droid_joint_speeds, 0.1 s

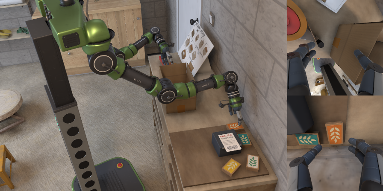R joints 12 42 53 -41 -90 -82, 709 -426 100, 17 -5 -98, 30 95 0, 68, tips 0 -43 146, 12 42 147, -12 42 147. L joints 13 30 73 71 -106 91, 641 182 149, 8 -48 -87, -7 -88 47, 99, tips 0 59 145, 12 -58 146, -12 -58 147. Torso joints 683. Base. Camera -179 -1281 1193, 30 73 -61, 90 -44 -8

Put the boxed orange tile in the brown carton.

[-0.01, 0.08, -0.52, -0.02, 0.33, 0.29, 0.49, 0.000, 0.000, 0.000, 0.000, 0.000, 0.000, 0.000, 0.000, 0.000, 0.00, 0.00, 0.00, 0.00, 0.00, 0.00, 0.21, 0.000, 0.000, 0.000, 0.000, 0.000, 0.000, 0.000, 0.000, 0.000, 0.000, 0.000, 0.000, 0.00]
